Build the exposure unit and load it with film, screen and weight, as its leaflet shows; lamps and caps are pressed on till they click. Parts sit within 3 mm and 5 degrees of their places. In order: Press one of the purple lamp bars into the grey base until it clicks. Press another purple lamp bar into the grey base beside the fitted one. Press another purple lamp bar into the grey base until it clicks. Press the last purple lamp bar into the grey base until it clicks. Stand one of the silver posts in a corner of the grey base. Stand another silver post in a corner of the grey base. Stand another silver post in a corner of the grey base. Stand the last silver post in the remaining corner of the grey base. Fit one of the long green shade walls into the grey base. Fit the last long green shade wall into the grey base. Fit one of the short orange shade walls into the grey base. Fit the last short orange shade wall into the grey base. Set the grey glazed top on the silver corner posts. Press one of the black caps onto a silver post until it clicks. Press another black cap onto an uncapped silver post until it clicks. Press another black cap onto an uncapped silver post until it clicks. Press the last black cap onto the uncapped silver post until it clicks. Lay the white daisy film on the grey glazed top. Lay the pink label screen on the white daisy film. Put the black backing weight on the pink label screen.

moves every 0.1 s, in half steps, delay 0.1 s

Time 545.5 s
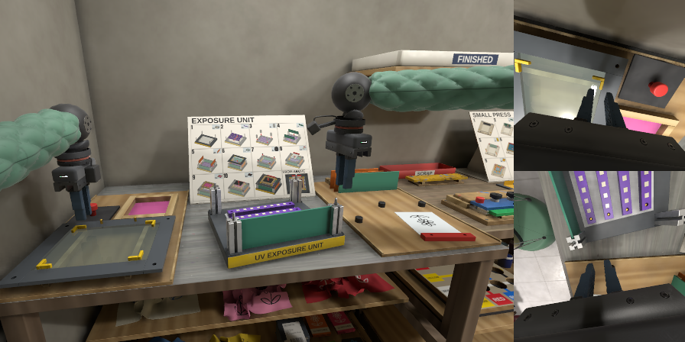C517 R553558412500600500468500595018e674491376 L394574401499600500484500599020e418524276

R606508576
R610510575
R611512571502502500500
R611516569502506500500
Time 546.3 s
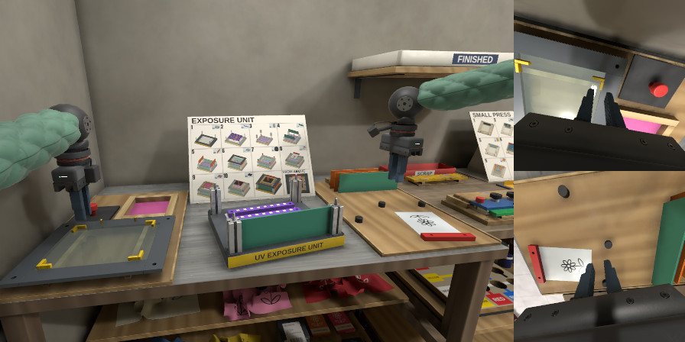C517 R605566446499600499474500597018e696469366 L394574401499600500484500599020e418524276

R614524563500510500500
R602522575500510500500e487516508
R582524593502510500500e464542523
R545520606e440570536
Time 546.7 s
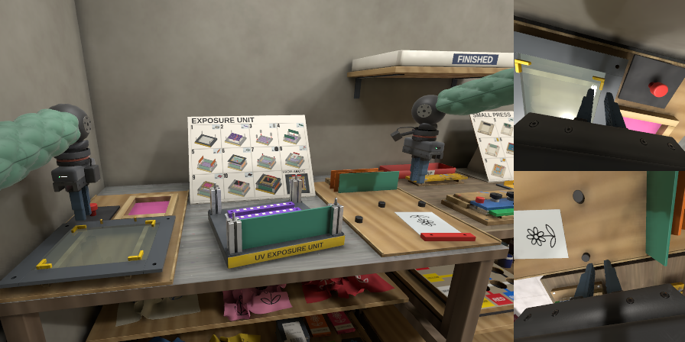C517 R626571459500600499481501598018e698468365 L394574401499600500484500599020e418524276

R512518615502502498500e412588552
R488512595e407578553
R482506568e418560547
R487498534e445536531
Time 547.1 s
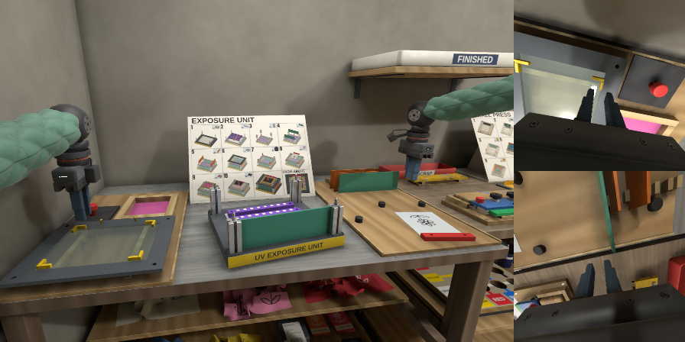C517 R631576482499600499484501599018e685480373 L394574402499600500484500599020e418524276

R492494511
hold
hold
hold
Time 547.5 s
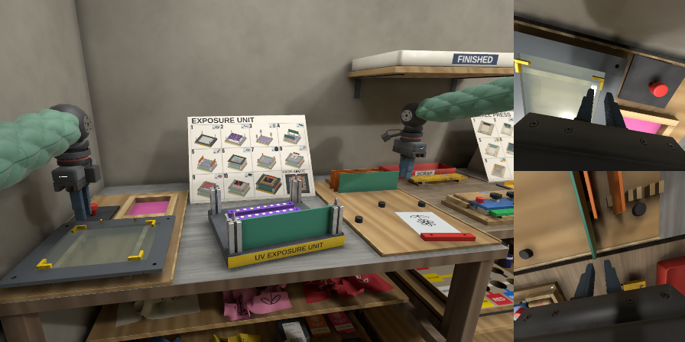C517 R630576487500600500484500599018e681483375 L394574401499600500484500599020e418524276

hold
hold
hold
hold
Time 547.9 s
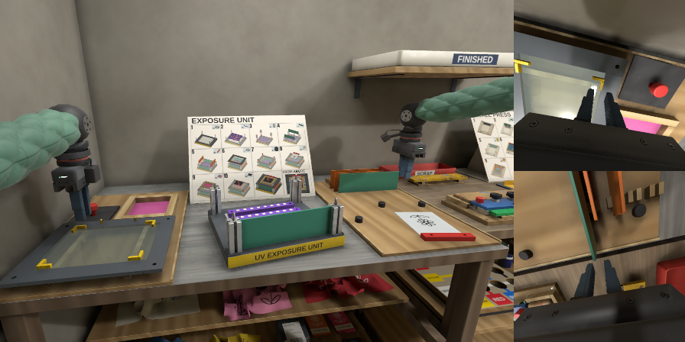C517 R630577487500600500484500599018e680483375 L394574401499600500484500599020e418524276

hold
hold
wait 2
R489496494
R473498492500502500500
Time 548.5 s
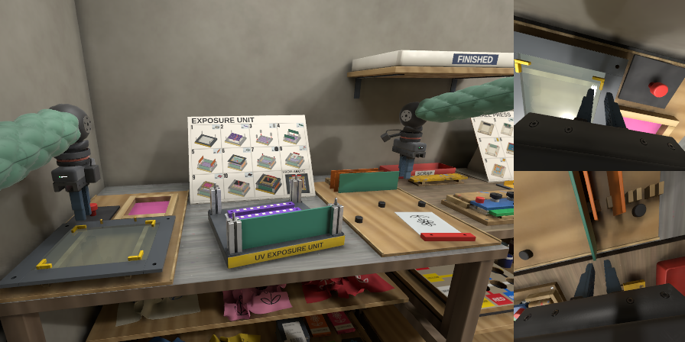C517 R630577487500600500484500599018e680483375 L394574401499600500484500599020e418524276

R451500489
R439500487
R447502488
R465506491
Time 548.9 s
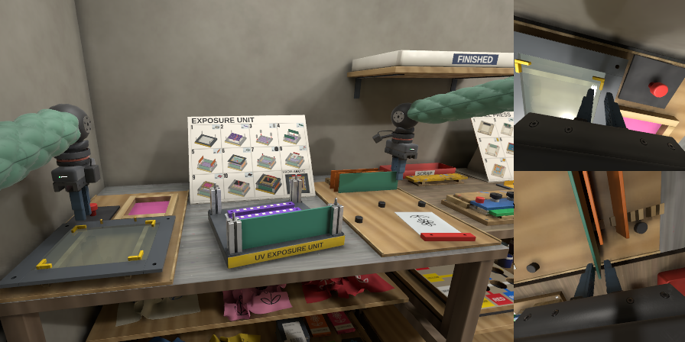C517 R621577485500600500485500599018e678485377 L394574401499600500484500599020e418524276

R485512494
R497516495
R500510498
hold
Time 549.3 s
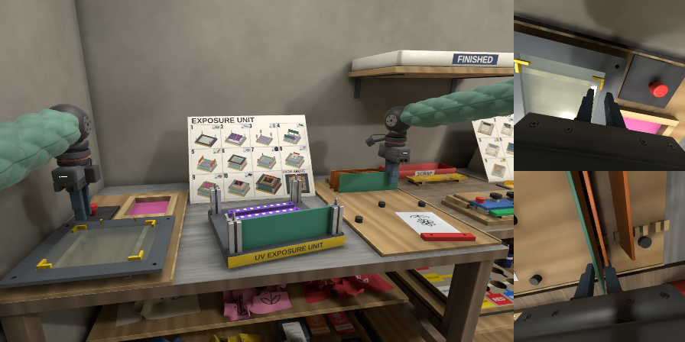C517 R616581484500600500485500599018e676488377 L394574401499600500484500599020e418524276

hold
hold
hold
R501496496500500500482
hold
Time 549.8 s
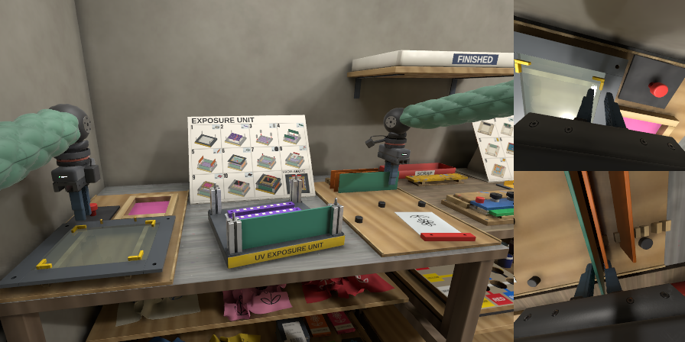C517 R616581484500600500485500599017e675488377 L394574401499600500484500599020e418524276

hold
hold
R500486498
R500470498
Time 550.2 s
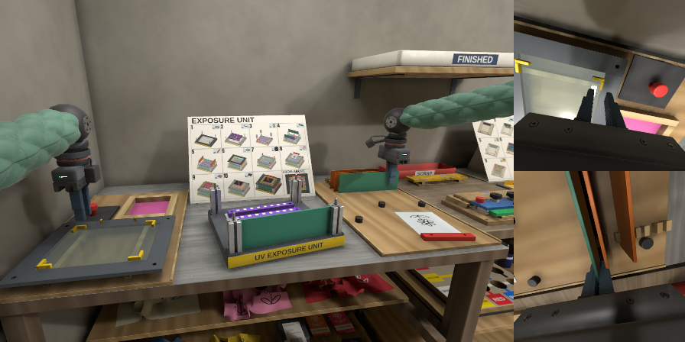C517 R616581484500600500485500599003e675488377 L394574401499600500484500599020e418524276

R494458485
R483458463
R471464437
R455472409
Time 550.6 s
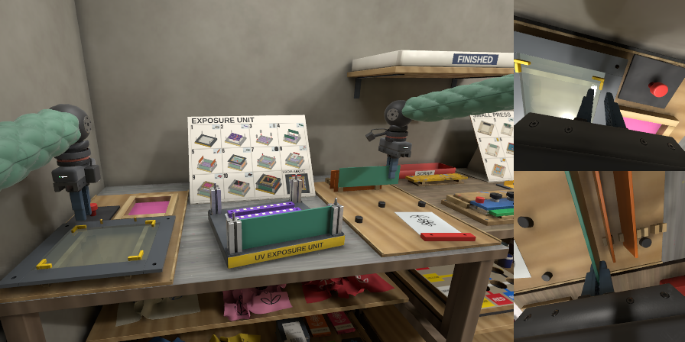C517 R614574480500600500485500599003e679484376 L394574401499600500484500599020e418524276

R436478396
R418474397498498502500e504496499
R403468415498496502500
R388460433500494502500
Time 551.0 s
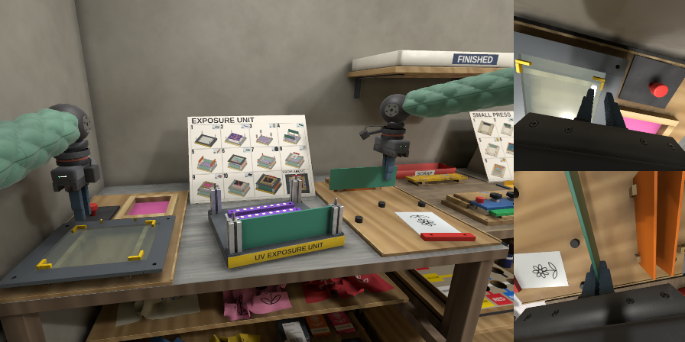C517 R599569459500600500484500599003e686479372 L394574401499600500484500599020e418524276

R380458446500492502500
R378454452498492502500
R381454457500492500500
R377456458500492502500
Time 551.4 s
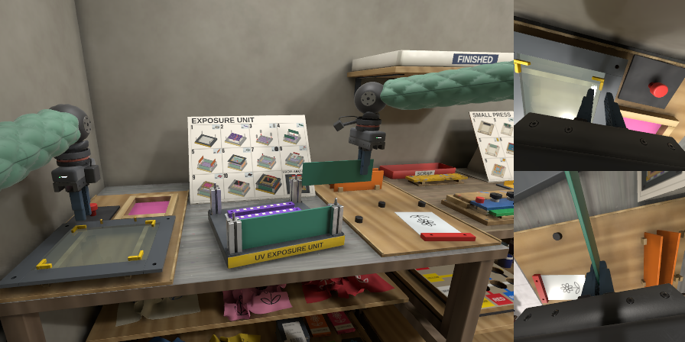C517 R573561448499600500478500598003e679484376 L394574402499600500484500599020e418524276

R376460466500492502500
R370464473500492502500
R369472481500494500500e387542542
R366476489500494502500e377538543
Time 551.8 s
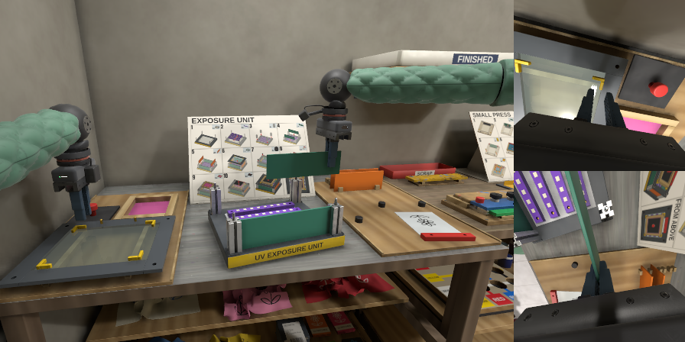C517 R546553442499600500473500596003e663492383 L394574401499600500484500599020e418524276

R376478494500494502500e379532537
R391482497500494502500
R420490497
R452506495
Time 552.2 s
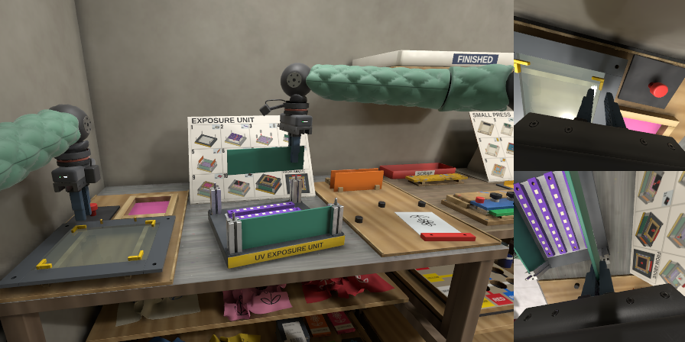C517 R519550441499600499469501595003e637499391 L394574402499600500484500599020e418524276

R482522495
R496532497
R500528498
hold
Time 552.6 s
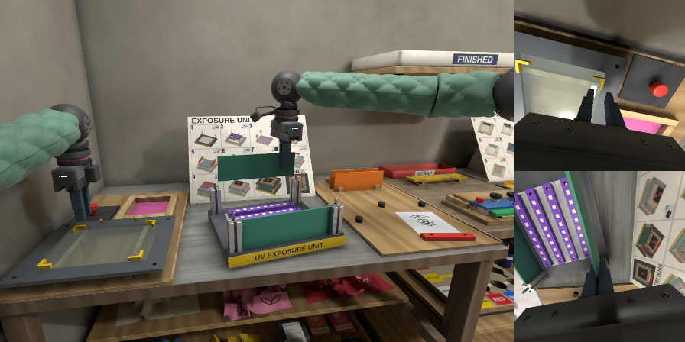C517 R517556441498600499469500595003e635501391 L394574401499600500484500599020e418524276

R498498498
hold
hold
hold
hold
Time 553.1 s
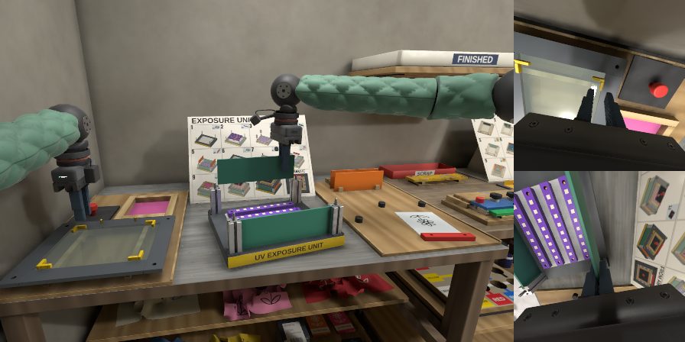C517 R517557441498600499469500595003e635502391 L394574401499600500484500599020e418524276

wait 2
R500498498500498500500
R500498498500496500500
R500500498
R500500498502502500500
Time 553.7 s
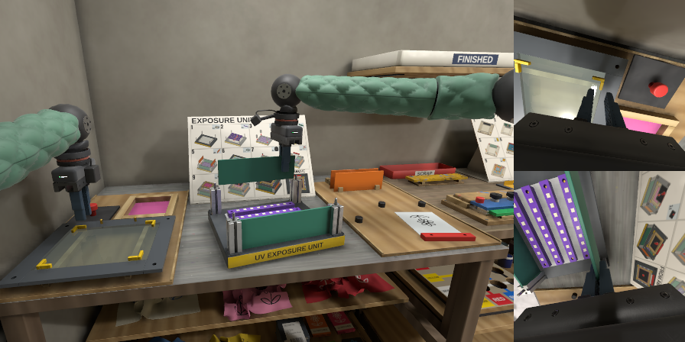C517 R517557441498600499467500595003e635502391 L394574401499600500484500599020e418524276

R500502498
R501504496
hold
R500500498
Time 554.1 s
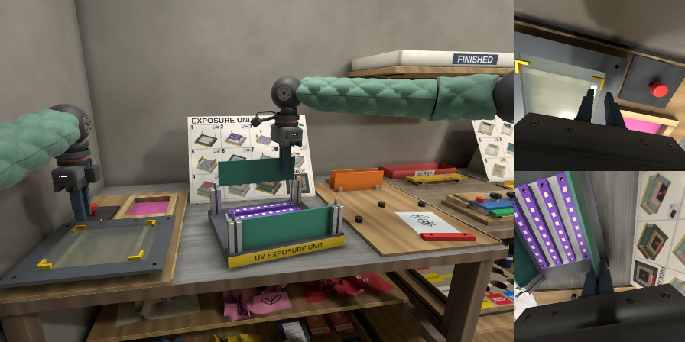C517 R517558441498600500468500595003e635503390 L394574401499600500484500599020e418524276

R500500498
R498502498
R498500498
hold
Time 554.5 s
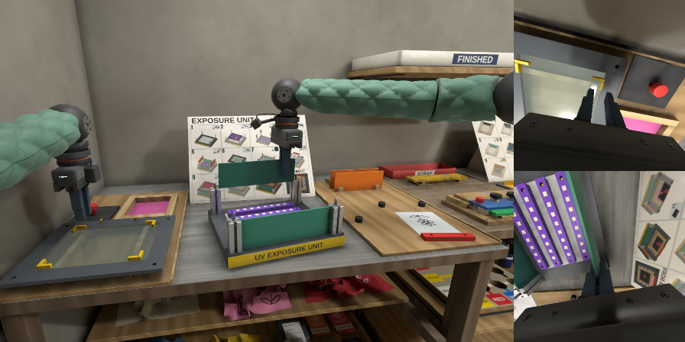C517 R517560441498600500468500595003e635503390 L394574401499600500484500599020e418524276

hold
hold
hold
hold
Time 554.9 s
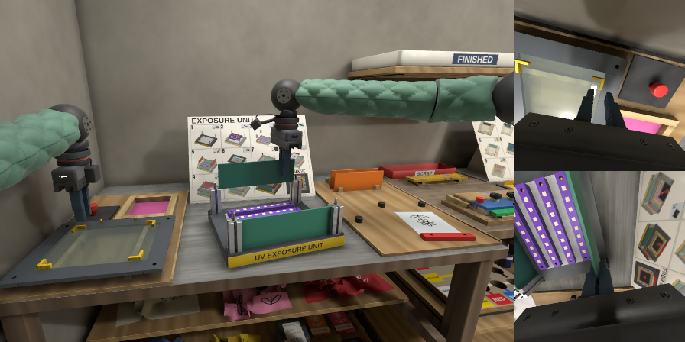C517 R517560441498600500468500595003e634503390 L394574401499600500484500599020e418524276

hold
hold
R501508496500500498500
R501522496
R499538496500500498500
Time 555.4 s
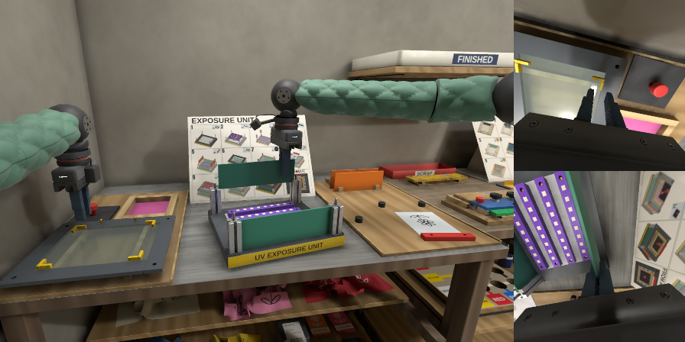C517 R517561441499600500468500595003e634504390 L394574401499600500484500599020e418524276

R498546498
R500550498
R501542496
R501528496
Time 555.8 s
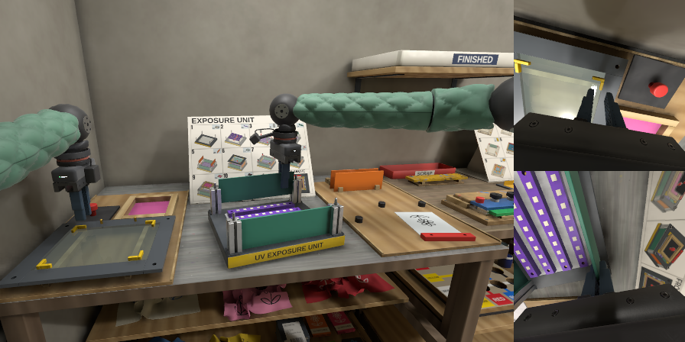C517 R517571441500600499468501595003e633507389 L394574401499600500484500599020e418524276

R500516498
R500506498
hold
hold
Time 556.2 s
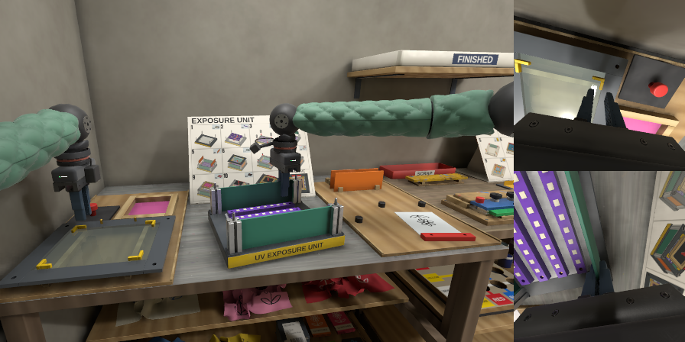C517 R517576441500600500468500595003e632509388 L394574401499600500484500599020e418524276

R500498498500500500511
hold
hold
R499496496
R499492496
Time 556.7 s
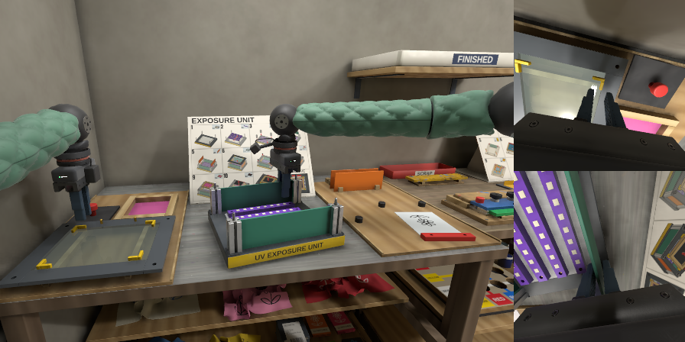C517 R517576441500600500468500595014e632509388 L394574401499600500484500599020e418524276

R498478498
R500460498
R504432501
R508416503500502500504
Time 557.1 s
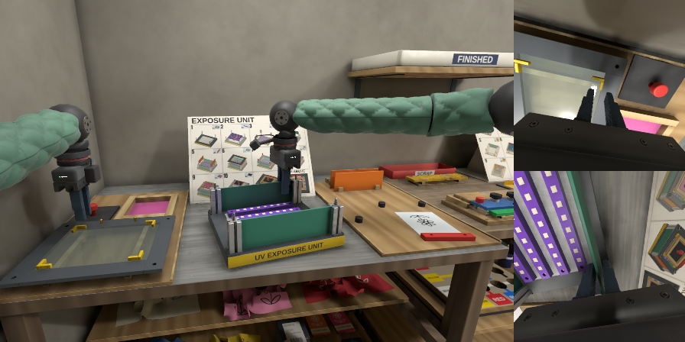C517 R517572441500600500468500595014e633507388 L394574401499600500484500599020e418524276

R511430506500506500500
R517460507500516500500
R523476511500536500500e500494502
R528482516500556500500
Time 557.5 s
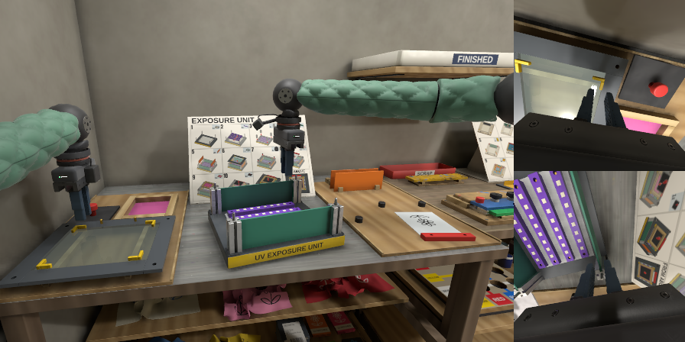C517 R520559443500600500473500596018e636503390 L394574401499600500484500599020e418524276

R539488524500570500500
R547494527500576498500
R552496530500578498500
R552500530500578500500
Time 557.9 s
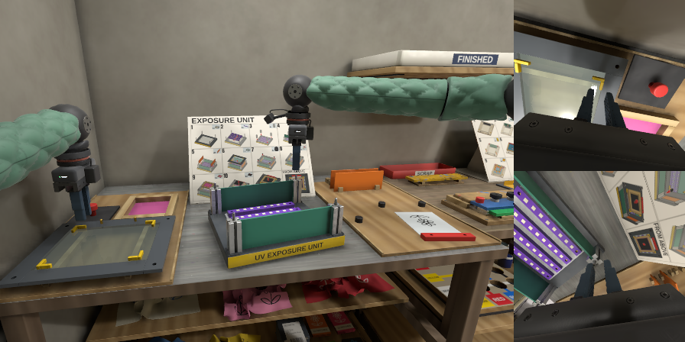C517 R529557449500600500528500596018e641503387 L394574401499600500484500599020e418524276

R554502532500580500500
R554500532500580500500
R554500532502580500500
R552500532502578500500
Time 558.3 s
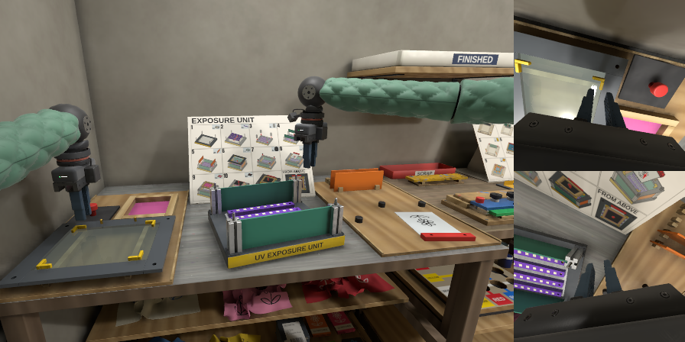C517 R539558455500600499573501569018e645505385 L394574401499600500484500599020e418524276

R552500532500578500500e501508496
R554498532500580500500e501506496
R554498532500580498500e499510494
R552500530500578498500e495512495
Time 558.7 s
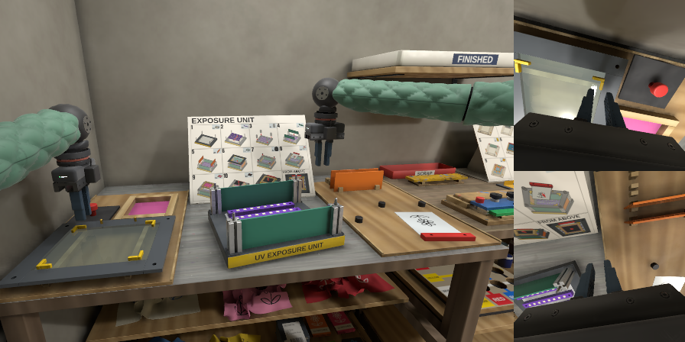C517 R552558464500600500600500510018e651506382 L394574401499600500484500599020e418524276

R552500532500580500500
R552500532502578500500
R554500532502580500500
R554500530500578500500
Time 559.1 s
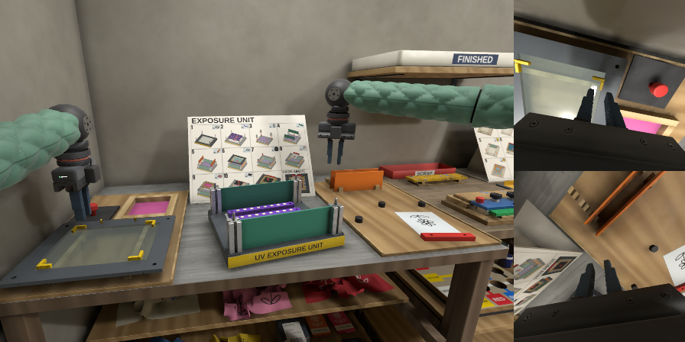C517 R562559470500600500591500459018e653508380 L394574401499600500484500599020e418524276

R554498532500580500500
R550500529500578498500
R545504525500572498500e482510501
R539506522502568500500e481510503
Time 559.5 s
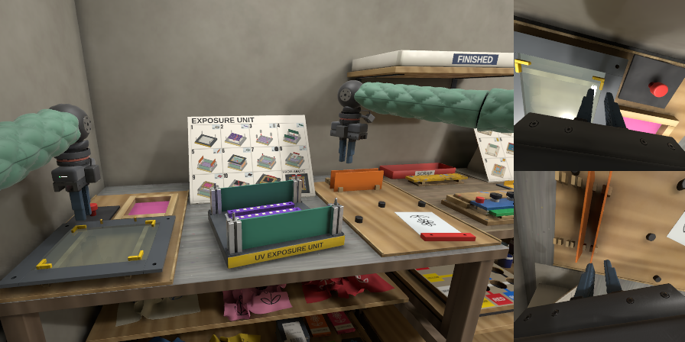C517 R574560478500600500553500415018e654510378 L394574401499600500484500599020e418524276

R530510516502550500500
R521518509500530500500
R511526506
R506528503
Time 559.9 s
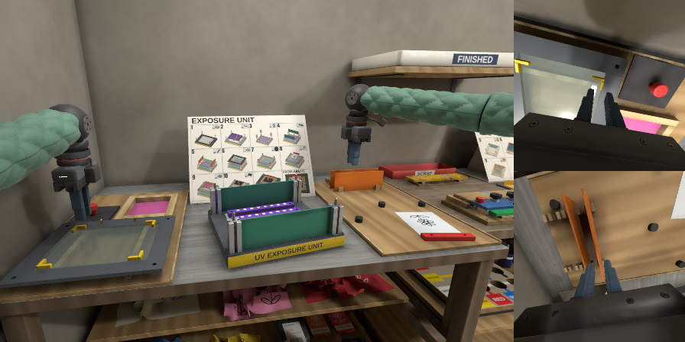C517 R581563482499600500518500402018e653512377 L394574401499600500484500599020e418524276

R502518498
hold
hold
hold
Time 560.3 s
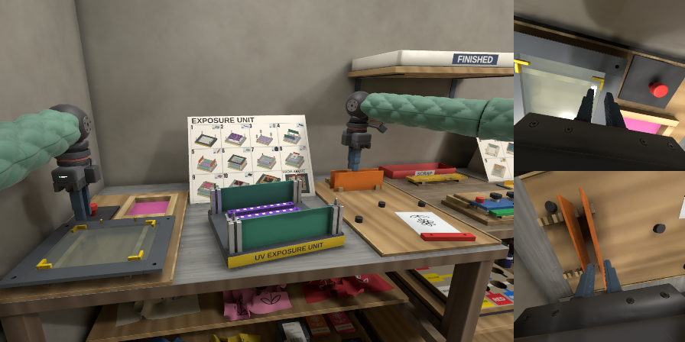C517 R581568483500600500517500401018e653513376 L394574401499600500484500599020e418524276

hold
hold
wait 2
R500508498
R500524498500502500500
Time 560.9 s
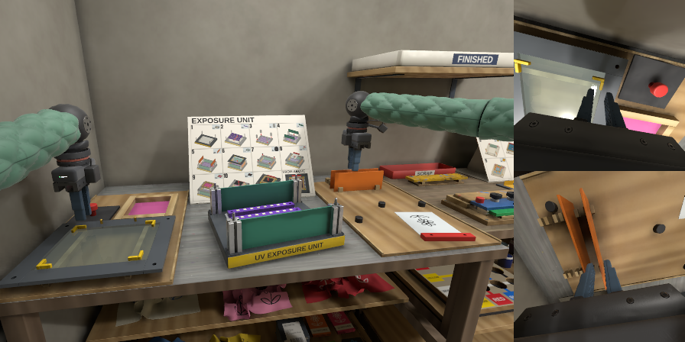C517 R582569483500600500517500401018e653513376 L394574401499600500484500599020e418524276

R499544496
R499552496
R499546496
R501528496502500498500
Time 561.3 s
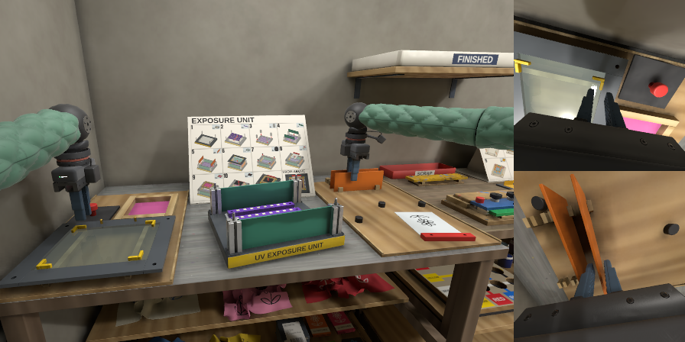C517 R581578482500600500516500401018e650516375 L394574401499600500484500599020e418524276

R501512496
hold
hold
hold
hold
